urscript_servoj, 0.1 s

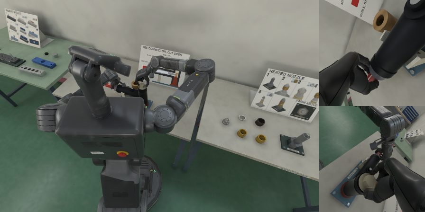R joints 102 41 -113 100 118 -41 -37, 451 -94 228, 0 -1 -100, 17 98 -1, 28, tips 15 17 124, 15 77 126, 7 43 74, -10 40 66, -21 39 60. L joints 47 21 -54 89 18 -87 15, 539 146 112, -1 46 -89, -91 36 20, 23, tips 15 -27 124, 22 -64 126, 4 -66 125, -13 -61 121, -27 -62 110. Torso joints 381. Base. Camera -331 -190 996, 61 -2 -79, 0 -100 3
servoj([1.7810, 0.7224, -1.9784, 1.7383, 2.0673, -0.7235, -0.6464]) # right
rq_move(182) # right
set_thumb([0.015, 0.017, 0.124]) # right
set_index([0.015, 0.077, 0.126]) # right
set_middle([0.007, 0.043, 0.074]) # right
set_ring([-0.010, 0.040, 0.066]) # right
set_little([-0.021, 0.039, 0.060]) # right
servoj([0.8259, 0.3688, -0.9442, 1.5514, 0.3211, -1.5263, 0.2689]) # left
rq_move(193) # left
set_thumb([0.015, -0.027, 0.124]) # left
set_index([0.022, -0.064, 0.126]) # left
set_middle([0.004, -0.066, 0.125]) # left
set_ring([-0.013, -0.061, 0.121]) # left
set_little([-0.027, -0.062, 0.110]) # left
set_torso([0.381])
set_base([0.000, 0.000, 0.0000])

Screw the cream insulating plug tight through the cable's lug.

servoj([1.6586, 0.6531, -1.8203, 1.5494, 2.2262, -1.0295, -1.1301]) # right
set_middle([0.007, 0.043, 0.073]) # right
set_little([-0.021, 0.039, 0.059]) # right
servoj([0.8270, 0.3683, -0.9424, 1.5524, 0.3252, -1.5272, 0.2680]) # left
rq_move(232) # left
set_thumb([0.015, -0.054, 0.115]) # left
set_index([0.020, -0.046, 0.118]) # left
set_middle([0.004, -0.060, 0.124]) # left
set_ring([-0.013, -0.058, 0.120]) # left
set_base([0.000, 0.000, 0.0002])
